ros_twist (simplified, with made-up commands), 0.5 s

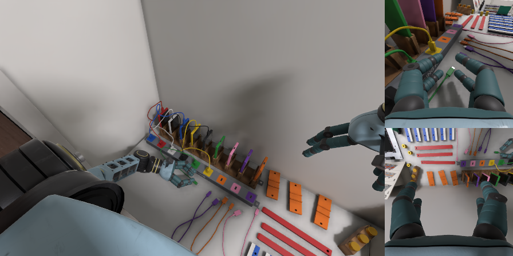R 453 -110 427, 0 0 -100, 0 100 0, 112, tips 19 -66 131, 19 66 131, -19 66 131, -19 -66 131. L 378 236 46, 40 -86 -32, -91 -42 0, 22, tips 19 19 131, 19 -19 131, -19 -19 131, -19 19 131. Base. Camera 116 44 772, 52 36 -78, 57 -82 0

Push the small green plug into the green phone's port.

right_twist: {linear: {x: 0.000, y: 0.000, z: 0.000}, angular: {x: 0.00, y: 0.00, z: 0.00}}
right_gripper: {position: 0.112}
right_thumb: {thumb_x: 0.000, thumb_y: 0.000, thumb_z: 0.000}
right_index: {index_x: 0.000, index_y: 0.000, index_z: 0.000}
right_middle: {middle_x: 0.000, middle_y: 0.000, middle_z: 0.000}
right_ring: {ring_x: 0.000, ring_y: 0.000, ring_z: 0.000}
left_twist: {linear: {x: 0.000, y: 0.000, z: -0.001}, angular: {x: -0.01, y: 0.00, z: 0.00}}
left_gripper: {position: 0.021}
left_thumb: {thumb_x: 0.000, thumb_y: 0.000, thumb_z: 0.000}
left_index: {index_x: 0.000, index_y: 0.000, index_z: 0.000}
left_middle: {middle_x: 0.000, middle_y: 0.000, middle_z: 0.000}
left_ring: {ring_x: 0.000, ring_y: 0.000, ring_z: 0.000}
cmd_vel: {linear: {x: 0.000, y: 0.000}, angular: {z: 0.000}}
